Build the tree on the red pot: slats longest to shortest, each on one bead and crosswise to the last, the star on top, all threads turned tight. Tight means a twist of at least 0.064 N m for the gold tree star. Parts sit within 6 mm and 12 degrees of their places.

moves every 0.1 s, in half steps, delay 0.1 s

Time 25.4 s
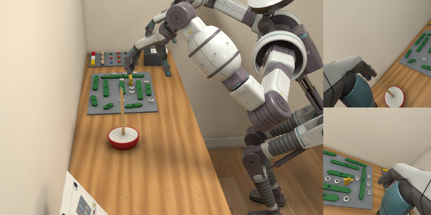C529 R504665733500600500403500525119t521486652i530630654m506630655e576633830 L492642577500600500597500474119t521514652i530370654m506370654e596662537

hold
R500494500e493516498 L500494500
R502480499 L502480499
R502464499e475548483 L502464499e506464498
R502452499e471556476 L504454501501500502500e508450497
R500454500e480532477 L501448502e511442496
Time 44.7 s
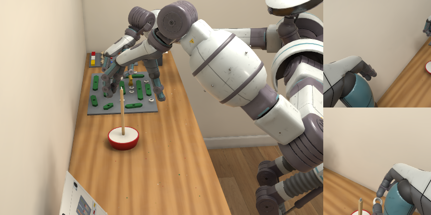C529 R463656588510593464403500474008t524537634i526575636m509555583e544654700 L486619488500600500597500475119t521514652i530370654m506370654e594633448

R501500491
hold
hold
R505504484e498496494
R508510468e495496485
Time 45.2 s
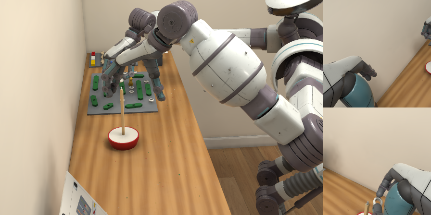C529 R463656586510593464403500474008t524537634i527575636m509555583e544654699 L486619488499600500597500475119t521514652i530370654m506370654e594634448

R511518469
R506524481
R504524492
R499522498
R500530500
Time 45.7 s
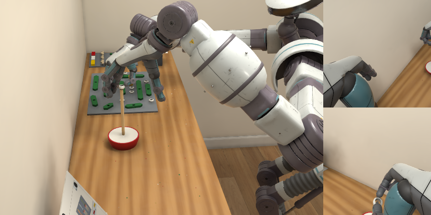C529 R465661580510593464403500474008t524537634i527575636m509555583e543656696 L486619488500600500597500475119t521514652i530370654m506370654e594634448

R500546500
R500568500
R500584500t500504499e512544511
R503596501t500503499
R503596501t500504499
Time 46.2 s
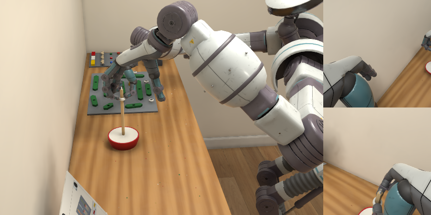C529 R465676580510593464403500474008t524537634i527575636m509555583e545665698 L485619488499600500597500475119t521514652i530370654m506370654e594634448

R503596501
R500594500i501495497e516548505
R500594500t501504498m500500498e516544505
R503588501t501505498i501494497m500500497
R503572501
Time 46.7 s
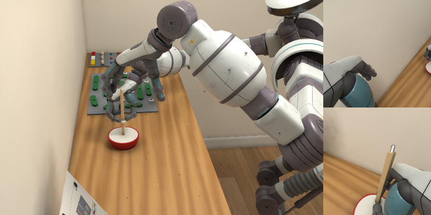C529 R465704580510593464403500474007t524537634i527575636m509555582e550681699 L485619488499600500597500475119t521514652i530370654m506370654e594634448

R502550499t500506498i501493497m500501498
R502524499m500501498
Rt500504498i501495497
Rm500499500
hold
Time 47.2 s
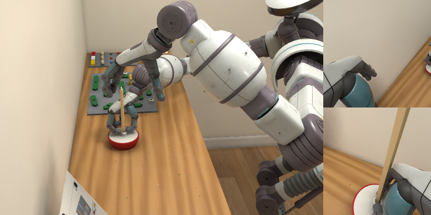C529 R465713580510593464403500474008t524538634i527576636m509556579e552685699 L485619488499600500597500475119t521514652i530370654m506370654e594634448

R500500500i500495498m500500501
R500502500t500501500i500498500m500501500
R500506500t500499500i500500501m500501499
R500502500i500501500
R499496504t500498500
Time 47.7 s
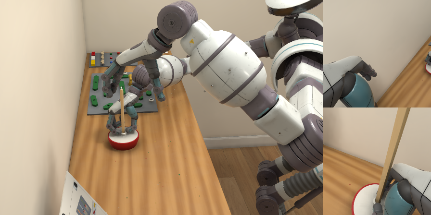C529 R465713580510593464403500474008t524537634i526576636m509556579e552685699 L486619488499600500597500475119t521514652i530370654m506370654e594634448

R494486521t500498500i500502499
R489476544t500497500i500505499m500499503
R488474572503500501500t500494500i499507499m500498508e508476550
R492478594506498500500t500494500i499507500m500498509
R493482604509498501500t500497500m500499509
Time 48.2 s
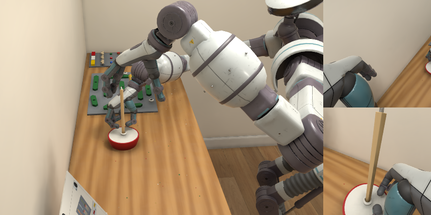C529 R463709591509593465403500474015t524532633i526582635m509554584e554681709 L485619488499600500597501475119t521514652i530370654m506370654e594634448

R496486607509498501500m500500506
R498488606509496501500m500501504e528480569
R498490606509496501500e527478567
R498490606509498501500e530480564
R498490606510498503500m500500501e531482559
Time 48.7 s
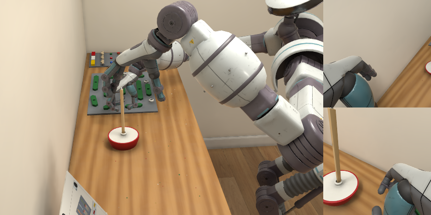C529 R463706617508596472404500472019t524531633i525585635m509554592e560677723 L485619488499600500597501475119t521514652i530370654m506370654e594634448

R496488607510498503500e532480557
R498492606509498501500e533480554
R498492606509498501500
R496494607509498501500
R498494606509498501500
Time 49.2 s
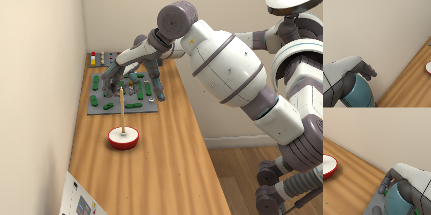C529 R462703649505598481404500471019t524531633i525585635m509554593e572672741 L486619488499600500597501475119t521514652i530370654m506370654e594634448

R499496608510498503500e534482545
R499498608510496503500e536480545
R498498606509498501500
R498498606509498501500
R498500606510498503500
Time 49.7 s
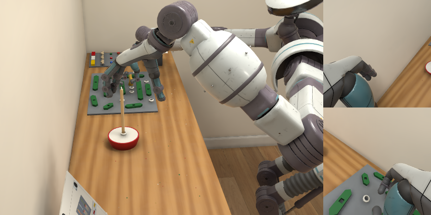C529 R462702679503599490405500468019t524531633i525585635m509554593e582668753 L486619488499600500597501475119t521514652i530370654m506370654e594634448

R496500607510498503500e534486533
R498502606509498501500e531486530
R498504606507498502500e530488526
R499504602507498502500
R499504583507500502500
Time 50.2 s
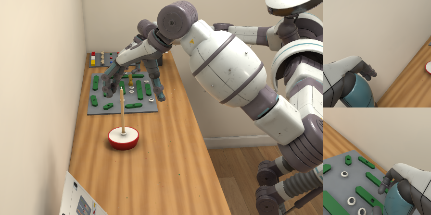C529 R461703708501600497406500466019t524531633i525585635m509554593e590665760 L486619488499600500597501475119t521514652i530370654m506370654e594634448

R499506559
R498502530503500501500
R499500509
R500500500
hold
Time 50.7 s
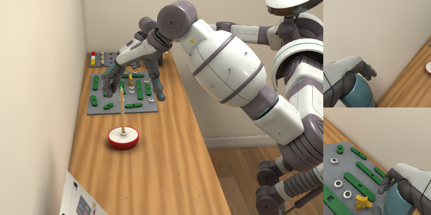C529 R461703719500600500406500466019t524531633i525585635m509554593e592666761 L486619488499600500597500475119t521514652i530370654m506370654e594634448

R502502499t500502500i500498500
R503510490t500505500i500495500
R506522481501500502500
R509534476i500495500
R507538478499500503500t500502500i500495500
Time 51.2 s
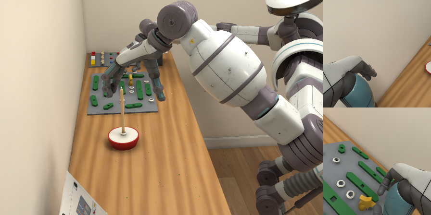C529 R462707716499600500406499466012t524535634i526581635m509554593e593667761 L486619488500600500597500475119t521514652i530370654m506370654e594634448

R505536484i501495500
R503530490t500502500i501495500
R503516495t500503500i501495500e501500502
Rt500503500i500495500
Rt500504500i500495500
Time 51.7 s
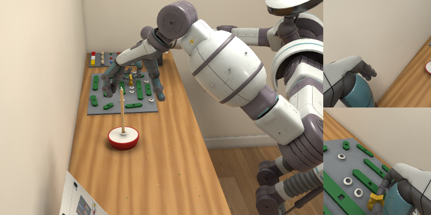C529 R463714713498600500406499466005t524538634i527573635m509554593e594670761 L485619488500600500597500475119t521514652i530370654m506370654e594634448

Rt500504500i500495500
Rt500505500i501495500
Rt500501499i500499499
Rt501503497i501497497m500500497
Rt501505496i501496496m500499496
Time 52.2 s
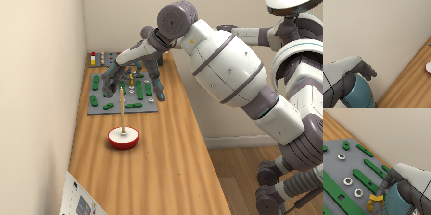C529 R463714713498600500406498466001t524541634i527570636m509554593e594670762 L486619488499600500597500475119t521514652i530370654m506370654e594634448

hold
R500496500t501506498i501494498m500500496
R497480499t501505499m500500496
R494466494m500500496
R477470470500504500500m500500496
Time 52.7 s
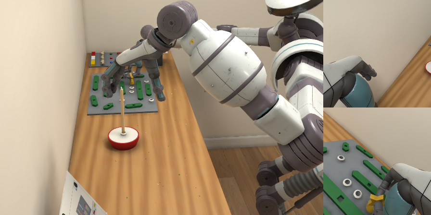C529 R462710712498600499406498466000t524541633i528569635m509554586e593669761 L485619488499600500597500475119t521514652i530370654m506370654e594634448

R460488444500506500500
R448498429502506499500m500500496
R448500427502506499500e439496451
R448500429500506500500m500501497e441492450
R452502434501506502500
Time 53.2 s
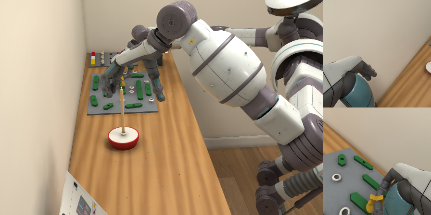C529 R451708697499600500404499471000t524541633i528569636m509554581e582669753 L485619488500600500597500475119t521514652i530370654m506370654e594633448

R463510447501506502500
R475520464
R488528483
R497526497
R501516502
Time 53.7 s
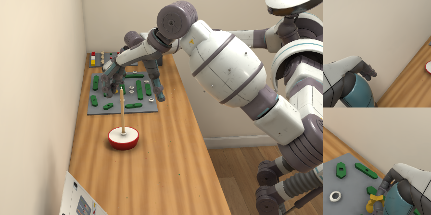C529 R444713687499600500403499474000t524541633i528569636m509555580e572670743 L485619488500600500597500475119t521514652i530370654m506370654e594634448

hold
hold
hold
Rt501504499i501496498m500501499
Rt500501499i500499499m500500499
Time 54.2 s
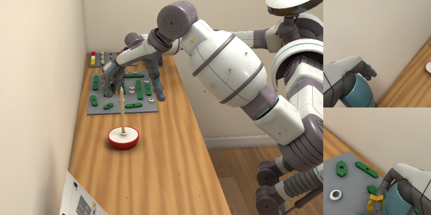C529 R444714687498600500403498474000t524541633i528569636m509555579e573671743 L486619488499600500597500475119t521514652i530370654m506370654e594634448

Rt500499500i500501500m500499500
Rm500499501
Rt500499500i500501500
Rt500499500i500501500
Rt500497500i499503500
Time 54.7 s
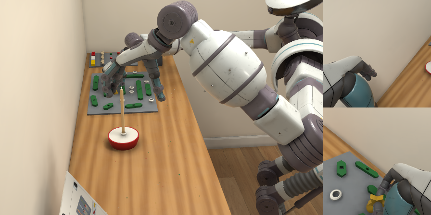C529 R444714687498600500403498474002t524540633i527570636m509555580e573671743 L486619488499600500597500475119t521514652i530370654m506370654e594634448

Rt501493500i499509500m500500504
Rt500490502i498512500m500500507
Rt500490502i498512500m500500507
Rt500495500m500500507
Rt500500499m500500506
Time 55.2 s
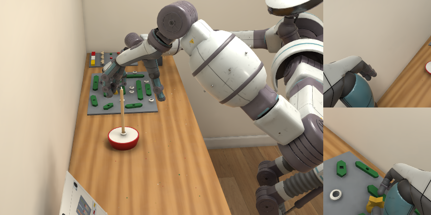C529 R444714687498600500403498474021t524528634i525585636m509554588e573671743 L486619488499600500597500475119t521514652i530370654m506370654e594634448

R500498500t500502499
R500484500m500500503
R500468500t500501500
R500460500
R500464500
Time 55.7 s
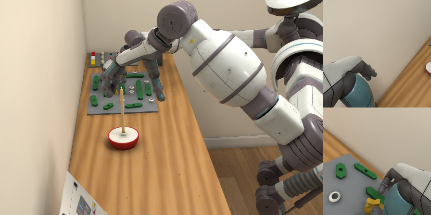C529 R444710687498600500403498474019t524530634i525586636m509554593e572670743 L485619488500600500597500475119t521514652i530370654m506370654e594634448

R500480500
hold
hold
R498500501
R501500502500502500500
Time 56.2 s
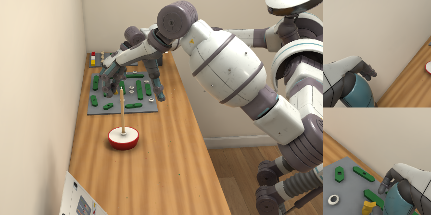C529 R444706687499600500403498474019t524530634i525586636m509554593e572668743 L485619488500600500597500475119t521514652i530370654m506370654e594634448

R503500508498510501500
R504500518496518501500e511496513
R505502528494526500500
R508502535492534501500
R510504537492538503500
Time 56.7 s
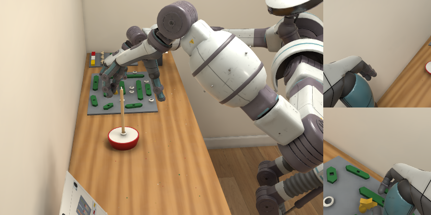C529 R445706692498600495400497493019t524530634i525586636m509554593e575668746 L486619488499600500597500475119t521514652i530370654m506370654e594634448

R511502539492538503500
R510502537492538503500
R510504537492538503500
R512504536493538504500e518506515
R510504537495538504500e517504513
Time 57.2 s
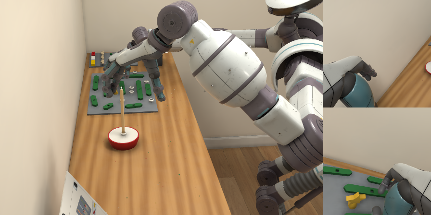C529 R448707702492599489404495529019t524530634i525586636m509554593e581671751 L485619488499600500597500475119t521514652i530370654m506370654e594634448

R510504537495536504500e514508510
R511506539495538504500e513510508
R512506536496538506500
R512506534496538508500
R512508536496538506500
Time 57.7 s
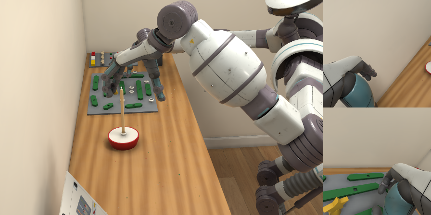C529 R450708711484598488419494558019t524530634i525586636m509554593e584673753 L485619488499600500597500475119t521514652i530370654m506370654e594634448

R510508537496538506500
R510510537496538508500
R512510536498536507500e504508501
R512512536498536507500e502506499
R512510536499538509500
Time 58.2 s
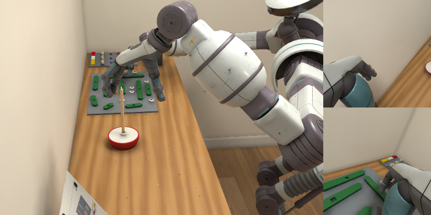C529 R453710721473596491444492583019t524530634i525586636m509554593e587677754 L485619488499600500597500475119t521514652i530370654m506370654e594634448

R512514536501538508500
R510514535500538506500
R510516535500538506500
R511516532501536508500e494512489
R509514527502530506500
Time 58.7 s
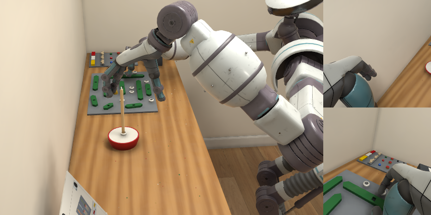C529 R456714732464593500477491597019t524530634i525586636m509554593e587681752 L485619488499600500597500475119t521514652i530370654m506370654e594634448

R507510521501522504500
R502506512501512502500
hold
hold
hold
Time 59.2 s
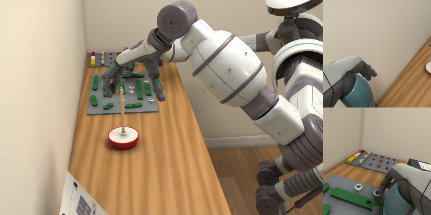C529 R457715736462592506491490599019t524530634i525586636m509554593e586683750 L485619488500600500597500475119t521514652i530370654m506370654e594634448

R484514501t500503500i500496500
R470526504t500505500i501494500
R468530500501502502500
R477526499i501494500
R489518498t500497500i501494500
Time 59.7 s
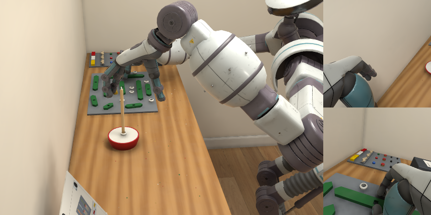C529 R451720736461592506492490599012t524535634i526580636m509554593e583684747 L485619488500600500597500475119t521514652i530370654m506370654e594634448

Ri500494500
Rt500499499i500499499
Rt500504498i500497497m500500497
R500502500502500499500t501508497i501496496m500499496
R498502501i501495497
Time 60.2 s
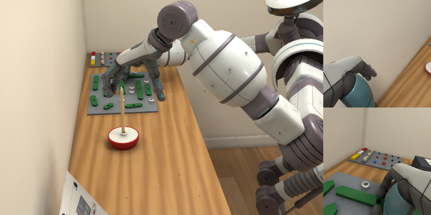C529 R450722736461592506492490599011t524534633i527576634m509554591e582685745 L486619488499600500597500475119t521514652i530370654m506370654e594634448

Rt500506498i501494498m500500496
Rt500504499m500500496
Rt500503499i501495499m500500496
Rt500504498i501494498m500500496
Rt500505498i501493498m500500496
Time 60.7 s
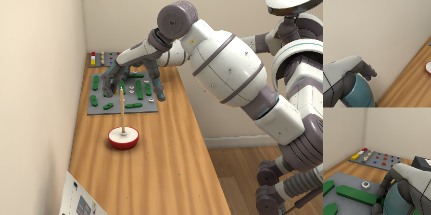C529 R450722736461592507492489599009t524535633i527576635m509554585e582685745 L486619488499600500597500475119t521514652i530370654m506370654e594634448

R500498500t500506497i501493497m500500496
R501478496500498500500i501492497m500500497e498486507
R501456485498496501500t500505497i501493497m500501497e497478510
R504442454498488501500t500504498i501494498e496478508
R508444423497480499500t500502499i501496499m500502499e494484502
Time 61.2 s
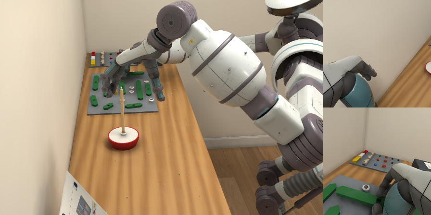C529 R451714732460592505488490599010t524535633i526576636m509555579e581682747 L485619488500600500597500475119t521514652i530370654m506370654e594633448

R510446406497476499500m500501500e490488497
R509448402497474499500i501496498e487488494
R507448403497474499500t500503498i500495497e485486492
R507448403497474499500t501504498i501494497e482484489
R509450402497474497500t500505498e478486486
